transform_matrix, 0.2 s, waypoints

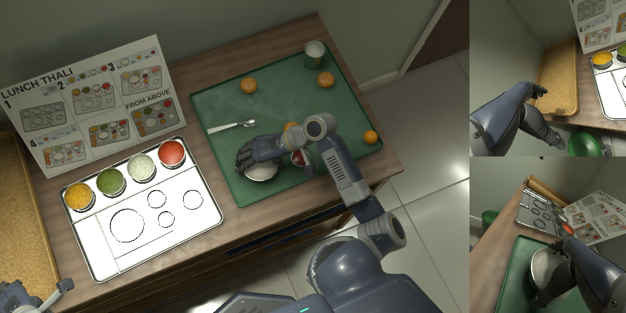R 422 -322 37, 1 18 -98, 59 80 15, 96, tips 15 -18 121, 21 109 123, 4 102 125, -13 102 121, -28 100 104. L 469 309 200, 0 0 -100, -97 -24 0, 96, tips 15 12 123, 21 -106 124, 4 -106 125, -13 -107 122, -28 -104 102. Base. Camera 121 19 1369, 26 -22 -94, -64 -77 0
right matrix: -0.811 0.585 0.010 0.422 0.577 0.796 0.181 -0.322 0.098 0.153 -0.983 0.037; gripper: 0.096; thumb: 0.015 -0.018 0.121; index: 0.021 0.109 0.123; middle: 0.004 0.102 0.125; ring: -0.013 0.102 0.121; little: -0.028 0.100 0.104
left matrix: 0.237 -0.971 0.001 0.469 -0.971 -0.237 0.001 0.309 -0.001 -0.001 -1.000 0.200; gripper: 0.096; thumb: 0.015 0.012 0.123; index: 0.021 -0.106 0.124; middle: 0.004 -0.106 0.125; ring: -0.013 -0.107 0.122; little: -0.028 -0.104 0.102
base: 0.000 0.000 0.000

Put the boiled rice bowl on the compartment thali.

right matrix: -0.811 0.586 0.007 0.422 0.577 0.797 0.178 -0.323 0.099 0.149 -0.984 0.035; gripper: 0.094; thumb: 0.015 -0.008 0.124; index: 0.021 0.103 0.125; middle: 0.004 0.103 0.125; ring: -0.013 0.099 0.121; little: -0.028 0.099 0.105
left matrix: 0.237 -0.971 0.000 0.469 -0.971 -0.237 0.001 0.309 -0.001 -0.001 -1.000 0.200
